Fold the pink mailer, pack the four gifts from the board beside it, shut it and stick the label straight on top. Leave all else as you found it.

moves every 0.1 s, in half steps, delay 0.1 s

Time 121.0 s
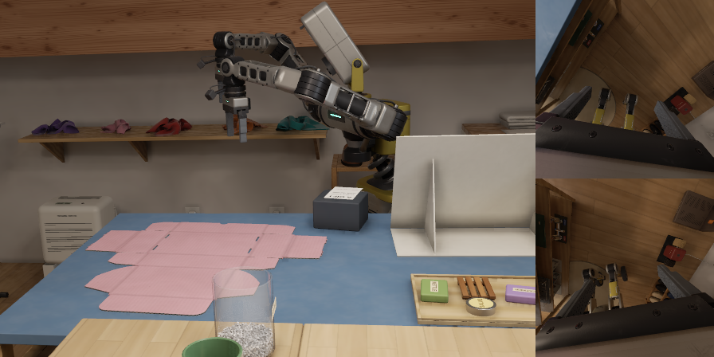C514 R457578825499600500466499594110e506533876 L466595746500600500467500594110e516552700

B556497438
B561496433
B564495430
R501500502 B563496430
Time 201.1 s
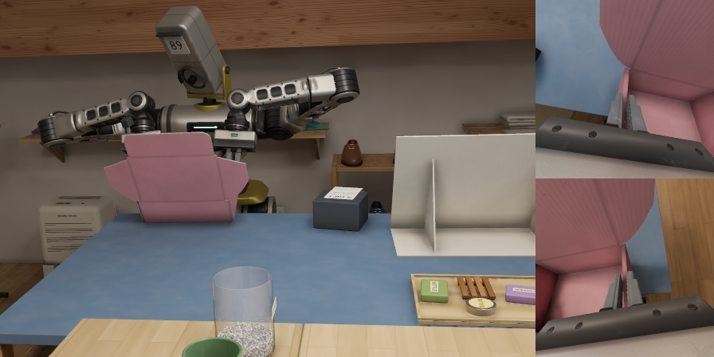C514 R410608680504589455400507505009e340579720 L469609673488589455401493513009e547552702

R494494480500500504500 L504494482501498497500e496494502
R494496467 L506496468e496496500
R495500451501498502500 L505498454499496498500
R494500437500496500500 L507500444499494498500
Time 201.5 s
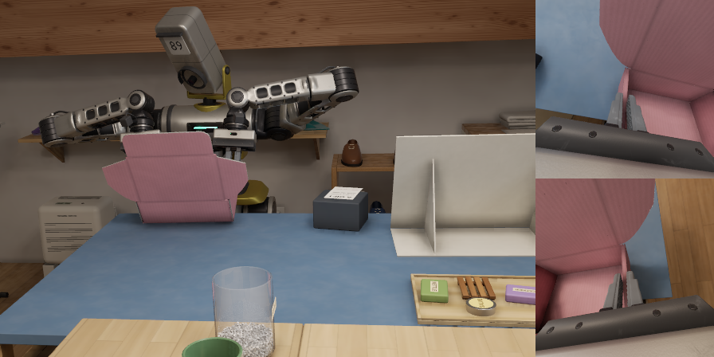C514 R410607674504589455400507504009e341579718 L469607667489589455401494511009e546552702

R494502436 L506504443
R494504440499498503500 L507506444499496498500
R493508452 L507506458
R493510470 L508510471
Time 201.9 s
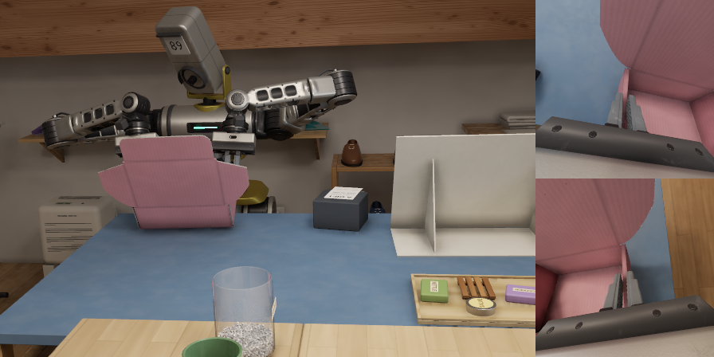C514 R410608662506589455400507502009e344580716 L470608656490589455401493509009e545554699

R493512490499500503500 L506512490
R495514507 L507514505
R495518521 L507516519
R494522528 L509520527
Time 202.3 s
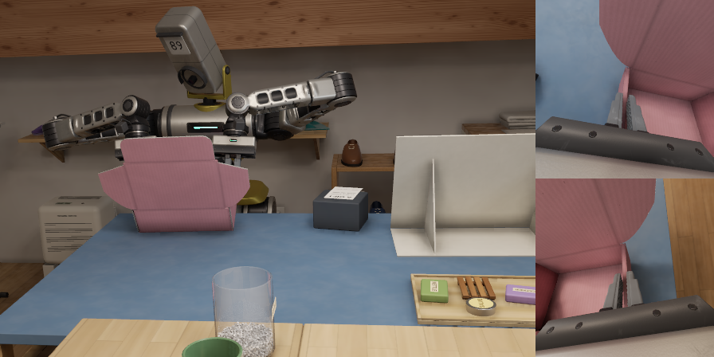C514 R410609663506589454400507501009e344581716 L470610657490588454401494509009e545555699

R496526531 L509524529
R496528531 L509524529
R494526528 L508524525e504498503
R495524521 L507522519
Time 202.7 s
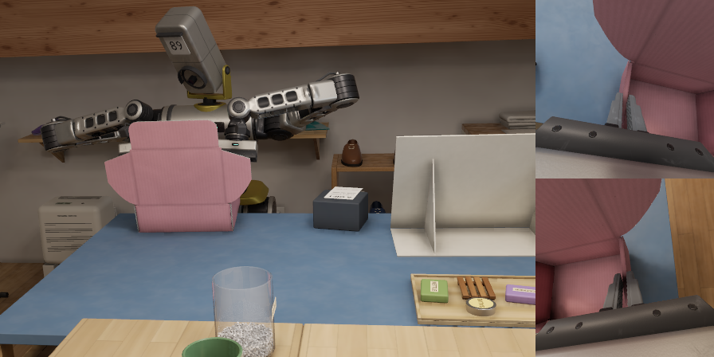C514 R411614669506589454400507502009e342583718 L471614663490588454401493509009e547555700

R494520514 L508520511
R493516508 L508516507
R493510504 L507512501
L506508499
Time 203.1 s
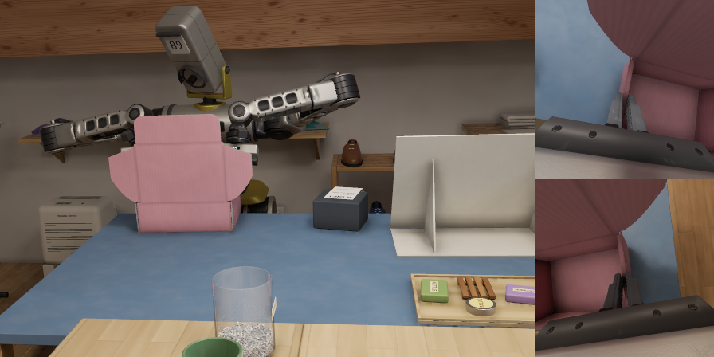C514 R411616671506589454400508502009e341584718 L471617665489588454401493509009e547556700

R493504499
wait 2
R493502499502500504521 L505504497501498497521
hold
L504504498
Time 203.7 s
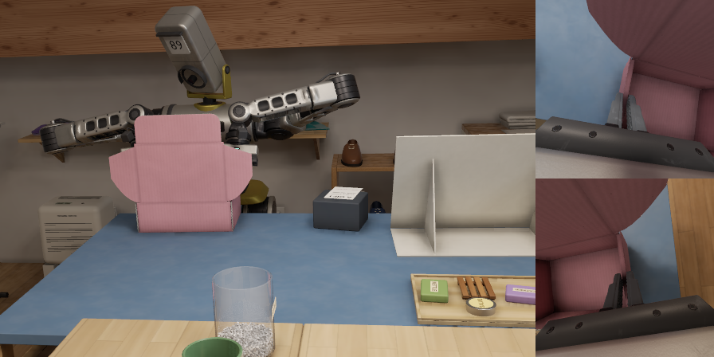C514 R410616671505589455400507502030e341584719 L471617665490588454401494509026e547556700

hold
R501490502 L501490502
R501464506 L499464507
R493444522503502501500 L511444521504500498500
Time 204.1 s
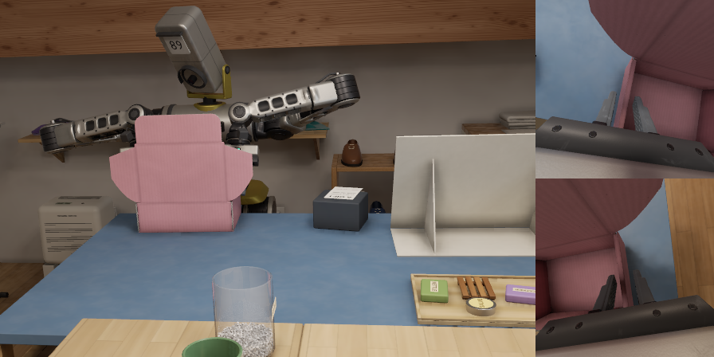C514 R410615672505589455400506502030e341582718 L472616665491589455401494509030e547555701

R469448552510504502500 L545446547512502496500
R442464575514506502500 L578462563517504493500
R425482582514508502500 L597480565519504493500
R418494581515508503500 L604494561520504492500
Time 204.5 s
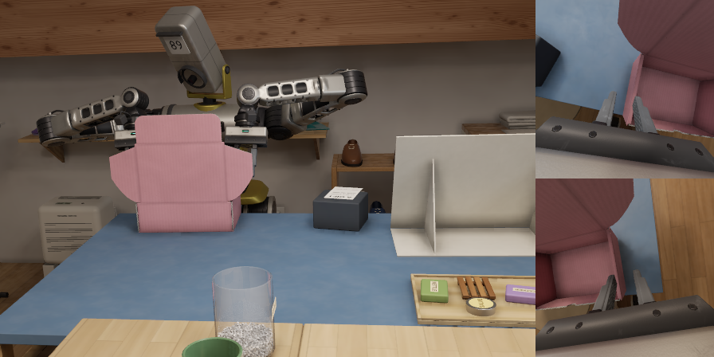C514 R402605684502592461400505506030e334578728 L483605676493592462401497510030e560557712

R415500583517508502500 L607498562520504492500
R415500583517506502500 L609498563520504492500
R414500581517506502500 L609498563520504492500
R414500581517508502500 L592498551519504493500
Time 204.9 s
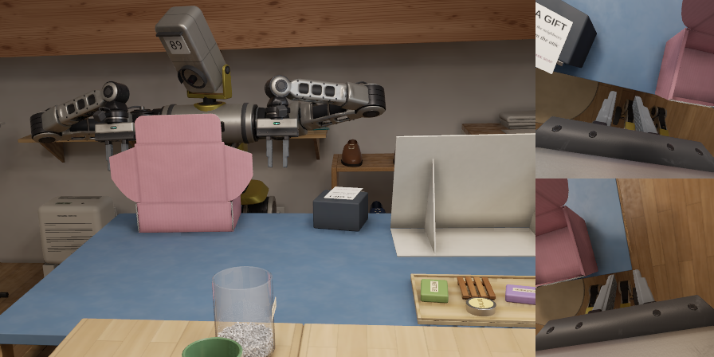C514 R383605701499596472401502511030e323580749 L506604689497597476401500513030e574573730

R414500581518508504500 L549500529
R426500570515506503500 L514500509
R460500539
L502502499502500499500
